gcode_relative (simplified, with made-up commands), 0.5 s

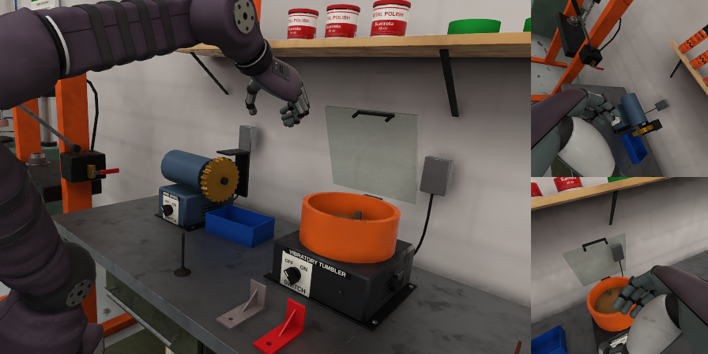R 246 -543 500, 72 9 -68, 12 -99 0, 49, tips 15 11 139, 21 74 140, 4 76 140, -12 77 136, -27 79 121. L 372 26 604, 27 -92 -29, -87 -36 34, 114, tips 15 24 137, 21 -109 141, 4 -109 141, -13 -110 136, -28 -111 118. Camera -522 -483 547, 97 -8 -24, -6 -100 7

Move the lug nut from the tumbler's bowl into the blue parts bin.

T1 G91 G1 X62.2 Y-82.9 Z-56.3 A-5.1 B11.3 C-10.9 S51.8
T1 M100 (thumb) -0.6 -10.2 1.0
T1 M100 (index) 0.0 6.4 1.0
T1 M100 (middle) 0.0 0.0 -0.9
T2 G91 G1 X0.8 Y-0.2 Z-0.2
